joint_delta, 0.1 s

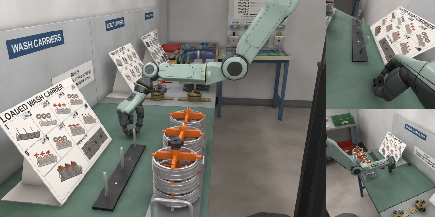R joints 2 24 67 30 -68 -55, 690 87 25, 0 0 -100, 67 74 0, 16, tips 20 32 148, 21 81 150, 8 53 82, -13 49 73. Torso joints 777. Base. Camera 369 1184 543, 16 -92 -35, -99 -16 -2

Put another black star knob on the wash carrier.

R498496528499475505485t501510498i501490498m500500496r500501497 B500500500
